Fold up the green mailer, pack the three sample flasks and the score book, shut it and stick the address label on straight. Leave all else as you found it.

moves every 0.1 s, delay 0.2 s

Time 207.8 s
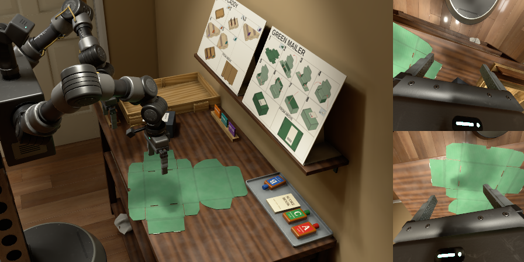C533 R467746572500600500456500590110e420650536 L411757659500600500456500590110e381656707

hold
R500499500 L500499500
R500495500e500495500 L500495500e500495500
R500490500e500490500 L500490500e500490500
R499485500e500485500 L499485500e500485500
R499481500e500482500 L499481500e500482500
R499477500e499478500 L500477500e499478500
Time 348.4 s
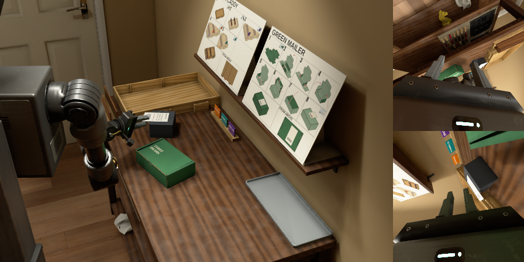C533 R448762669568523569466594502024e419750563 L359761623553575540506450586064e257710605

R486514517
R478522527
R472527532
R474525529
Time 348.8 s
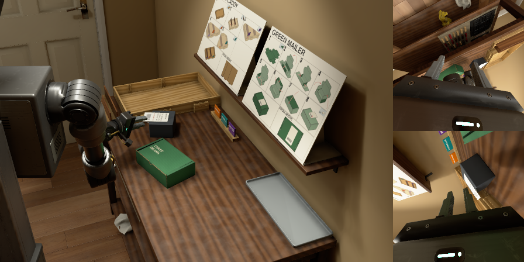C533 R443767675568523569466594503024e413747569 L359761623553575540506450586064e257710605

R478520524
R487513514
R494506506
hold
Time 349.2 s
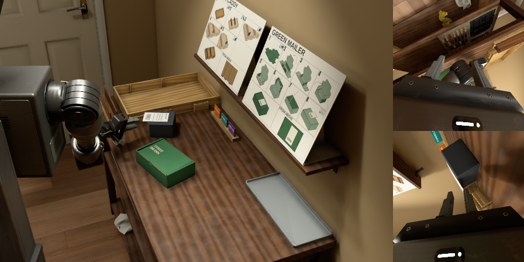C533 R434775685569523569466594503024e403739581 L359761623553575540506450586064e257710605

hold
hold
R507503509
R515506518
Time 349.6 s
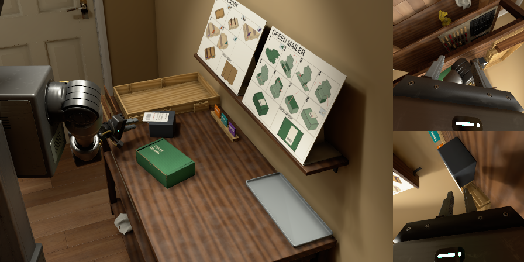C533 R434775685568523569466594502024e402739582 L359761623553575540506450586064e257710605

R519507522
R517507519
R515505516
R512503512500500500476e499470530
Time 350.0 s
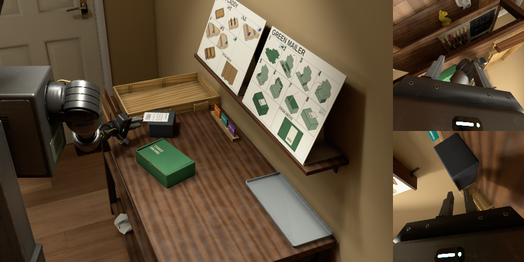C533 R441778693569523569466594503024e403731593 L359761623553575540506450587064e257710605

R507499507
R500496502
R500492500
R499491500
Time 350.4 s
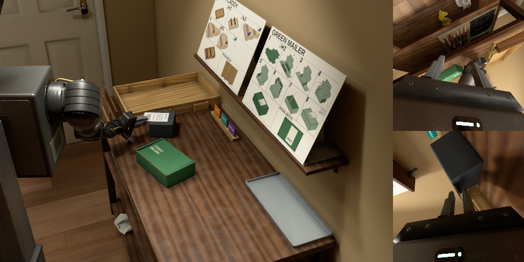C533 R443778696569522569466594503006e403725599 L359761623553575540506450587064e257710605

R498497500
R498497500
hold
hold
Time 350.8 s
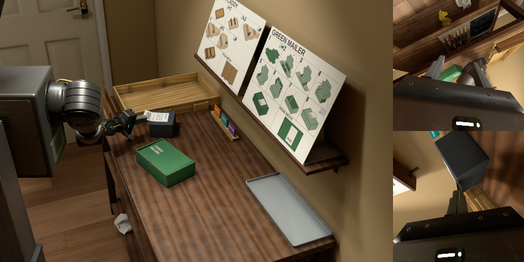C533 R444775696569523569466594502000e404729595 L359761623553575540506450587064e257710605

R500499499
hold
R501500500
hold
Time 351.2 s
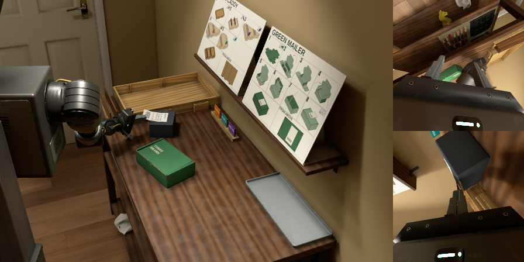C533 R443775696568523569466594503000e404730594 L359761623553575540506450586064e257710605

R500497500 L500500501500500500460
R499486498 L499500506498499499460
R495474496500499500500 L499500512496497498460
R485470490501493499500 L499500518494496497460
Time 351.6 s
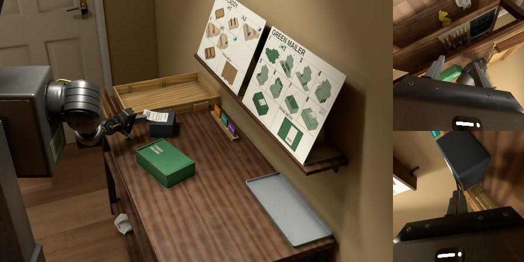C533 R443771695568523569466594502000e405731593 L359761624553575539504452587049e257710605

R477475484502487498500e522533456 L499500521493496496460
R473486480502483498500 L498500524493495496500
R471493480502481497500 L499500526493495496500
R470498481503480497500 L499501526492495496500
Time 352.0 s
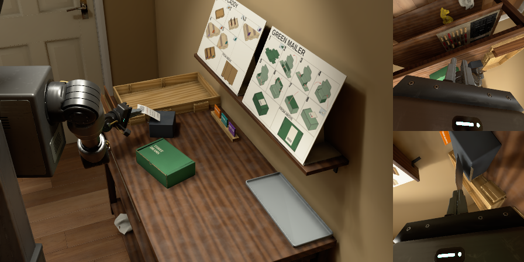C533 R435763690558521579467594499000e413744576 L359762632554576536497459591000e257708606

R469499480503480497500 L499501526492495495500
R469498480503480497500 L498501526492494495500
R469498479503480497500 L499500526492494495500
R469498479503480497500 L499500525492495496500
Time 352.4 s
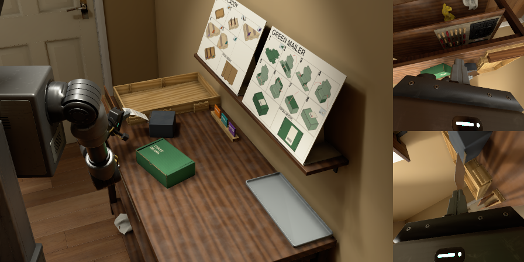C533 R423762682535517592472596493000e423751560 L358762643557576531488470595000e257707607

R468499478503480497500 L499501526492495496500
R469499478503480497500 L499501526493495496500
R469499478502480497500 L499500526493495496500e508493507
R468499478502479497500 L498500526492495496500
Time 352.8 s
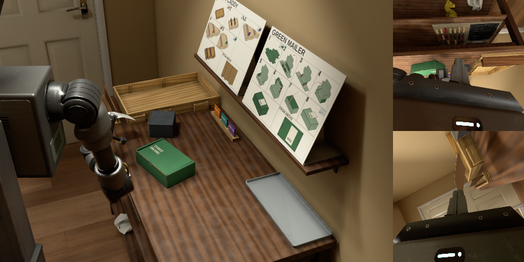C533 R410761673509512599478597490000e435752550 L358762653559576527480482596000e260705609

R469498478503480497500 L498500526492494496500
R470499477503480497500 L499501524493495496500
R469499477503480497500 L499500521494496496500
R469499477502480498500 L499500516495497497500
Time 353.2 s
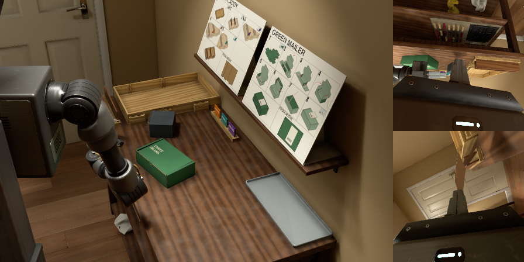C533 R397761663482509598486598488000e446751544 L357763664562575523472494596000e265703612

R469499477502480498500 L499500512497497498500
R470499476502480497500 L500500506
R471499476503480497500 L500500502
R474499478502482498500 L500500500500500500500
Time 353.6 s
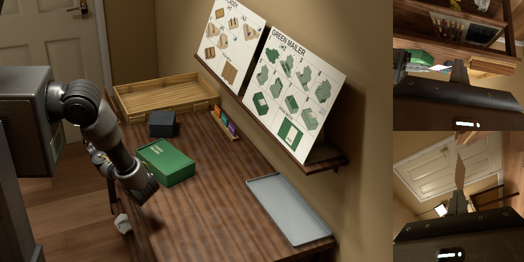C533 R385760654456508590493599488000e456747544 L357763669564574521468500595000e268702613

R479499483501486498500
R488499491501492499500
hold
hold
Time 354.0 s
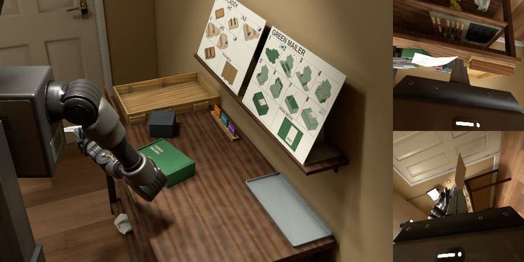C533 R376760647440507580498599489000e461745546 L357763669564574521468500595000e268702613

R500499500500499500500
hold
hold
B501500497
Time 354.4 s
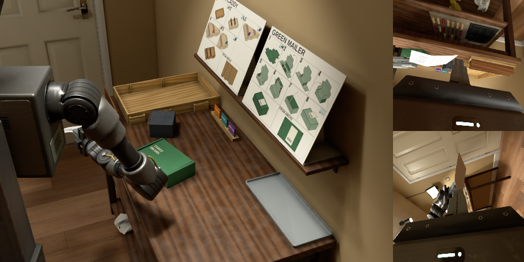C533 R376760646439507579498599490000e461745546 L357763669564574521468500595000e268702613

R500500500 B502500489
B504500477
L502500500 B506500465
R502500500 B509500454
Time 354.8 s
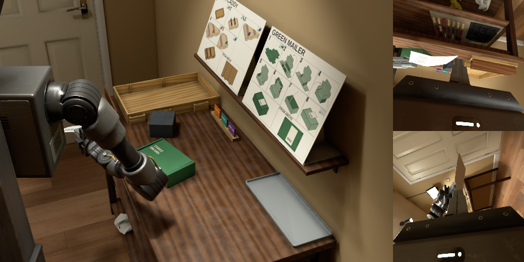C533 R382760646443507582497599490000e462745544 L364763670565574519473500596000e271702617

B511499445
R502500500500501500500 L501500501 B512499436
B513499430
L501500499 B514499426
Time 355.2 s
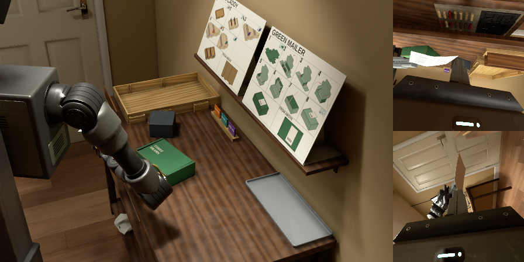C533 R405760645458507591496599490000e466745530 L392763671567574507490500599000e289702633

B515499422
B515499421
B515499422
R500500499 B514499424
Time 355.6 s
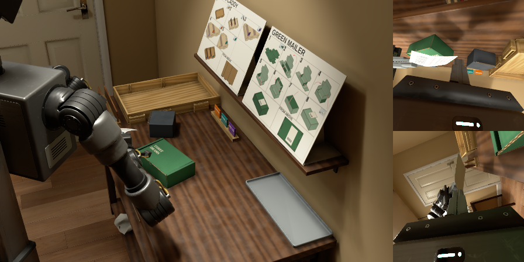C533 R431760637477507597494599491000e467745511 L423763666567574494510500600000e319702651

R500500499 B513499430
B511499437
B510499446
B508499455
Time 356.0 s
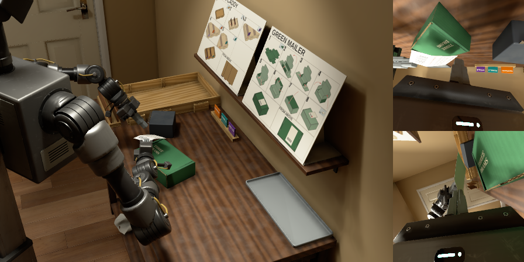C533 R456760624498507600492599493000e465745493 L454763654564574480530500595000e349702661

R499500501 L499499501 B506499467
B504499478
R498499501 L498499501 B502500490
R498499501 L498500501
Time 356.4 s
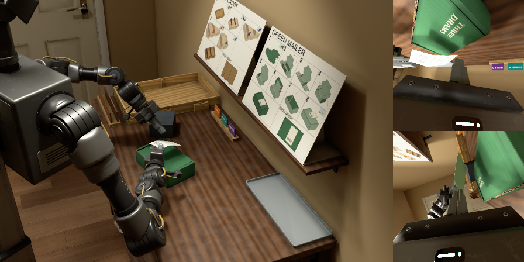C533 R467760616509507599491599494000e462745484 L469763645561574473540500592000e365702664

hold
hold
hold
hold
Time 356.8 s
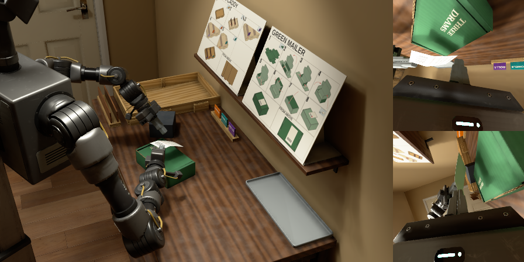C533 R467760616509507599491599494000e462745484 L469763645561574473541500591000e365702664

R500507500
R500514500500499500500
R500519500
R501519500 L501501498
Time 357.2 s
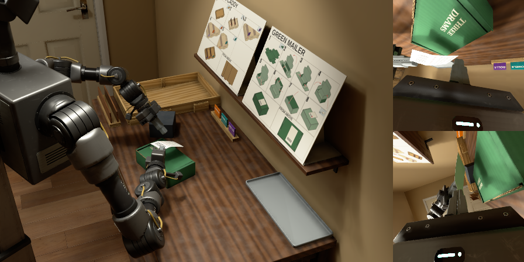C533 R467764616508507599491599494000e461745485 L469763645561574473541500591000e365702664

R502519498 L509506489
R503518496 L517513478
R501517495 L524518470
R499516495 L525520468500499500500
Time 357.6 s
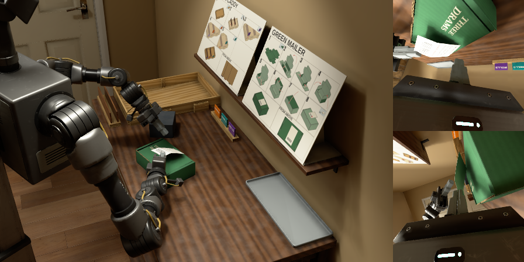C533 R468770615508507599491599494000e460746485 L472765641561574473541500591000e369704661

R497513497 L519520476
R497510498 L511521486
R498505500 L504521495
R499502500 L501519499
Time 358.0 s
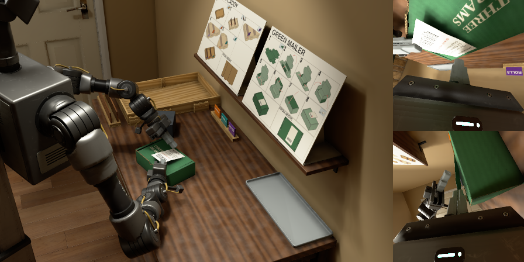C533 R467776614508507599491599494000e458747486 L480775631561574473540500592000e377708653

L500512500
R500500500500500500510
L499503500
hold
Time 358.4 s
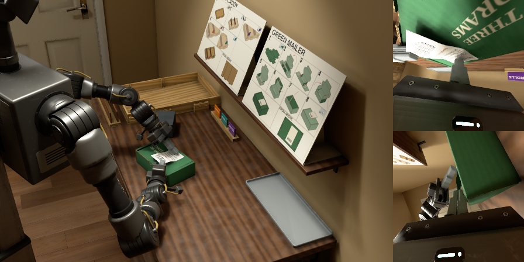C533 R467776614508507599491599494000e458747486 L480778631562574473540500592000e378710650

hold
R500501497
R499500486
R498497472500500500520
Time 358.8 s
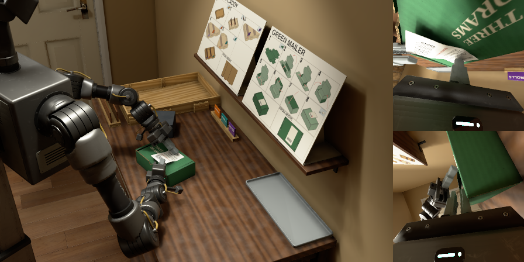C533 R467776614508507599492599494010e458747486 L480778631562574473540500592000e378710650

R498486462
R498479457
R499468465
R499471476 L499501500
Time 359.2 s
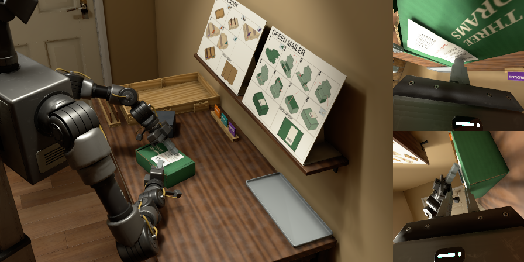C533 R466769598508507599492599494030e459743472 L480778631562574473540500592000e378710650

R499482488 L497497498
L492492494
L485492489
R500499500 L480497484
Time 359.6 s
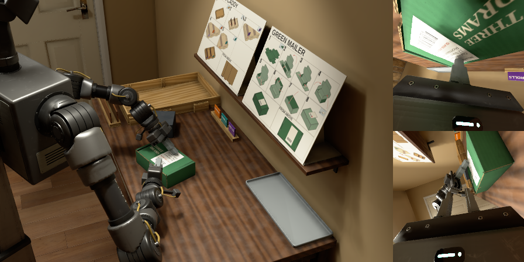C533 R466763594508507599491599494030e461739464 L479777630562574473540500592000e376711651

L484506487
L491511493
L498508498
L499503499
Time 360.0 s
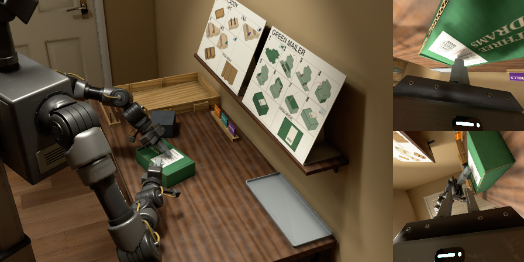C533 R466762594508507599492599494030e461739464 L473778625562574474540500592000e370714653

L497497497e499497504
L493492493
L486492488
L480498485
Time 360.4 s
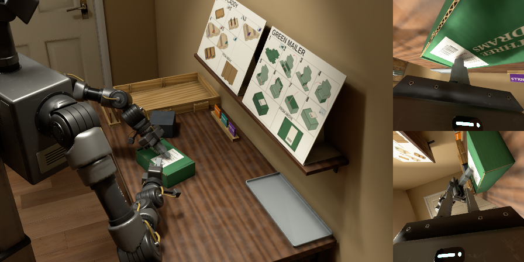C533 R466763594508507599491599494030e461739464 L472777624562574473540500592000e369714654

L483506487
L491510494
L497509497
L500502499500500500530
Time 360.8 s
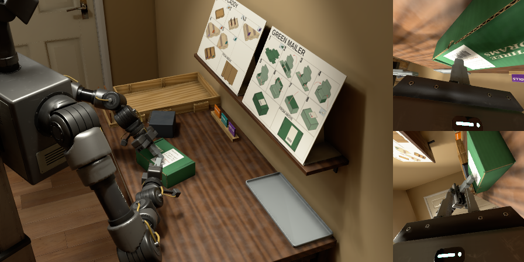C533 R466762594508507599492599494030e461739464 L465779619562574473540500592000e363717655

L499490500
L496478503
L487469512
L475470521
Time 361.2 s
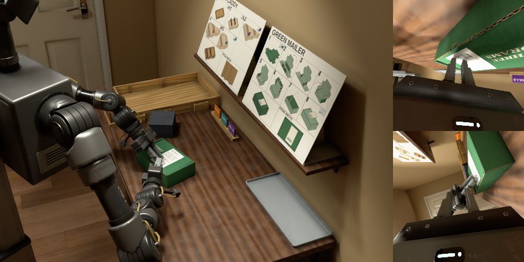C533 R466762594508507599491599494030e461739464 L464773620562574473540500592030e363716656

L469471526e470481526
L468473526
L472478523
L478483517
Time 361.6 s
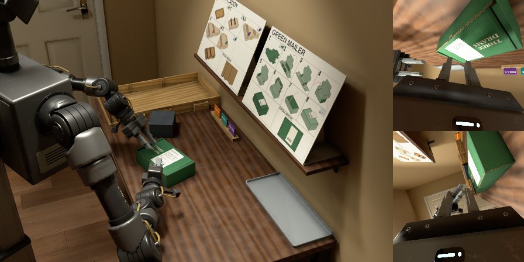C533 R466762594508507599492599494030e461739464 L453763629562574474540499592030e352709666

L487490510
hold
hold
hold
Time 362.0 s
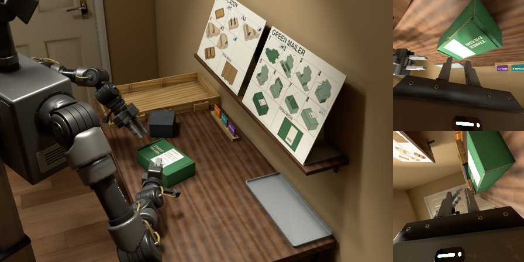C533 R466762594508507599492599494030e461739464 L447758633562574474540500592030e345706670

hold
hold
hold
hold
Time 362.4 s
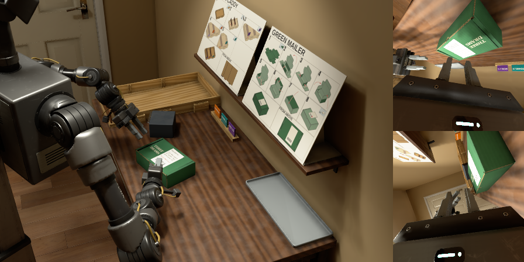C533 R466762594508507599492599494030e461739464 L447758633562574473540500592030e345706670

hold
hold
hold
hold
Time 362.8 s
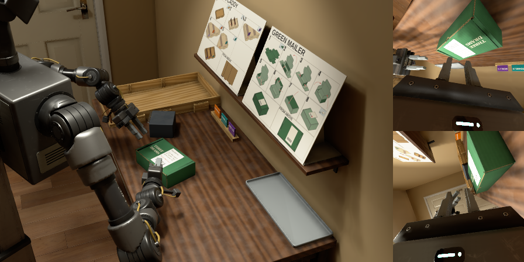C533 R466762594508507599492599494030e461739464 L448758633562574473540500592030e345706670

hold
hold
hold
hold
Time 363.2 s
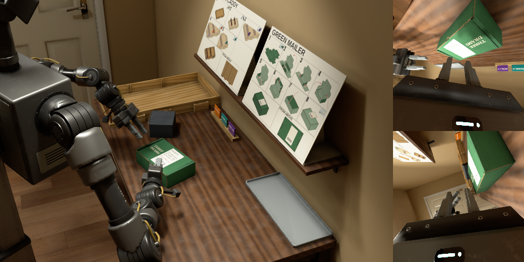C533 R466762594508507599492599494030e461739464 L448758633562574473540500592030e345706670

done
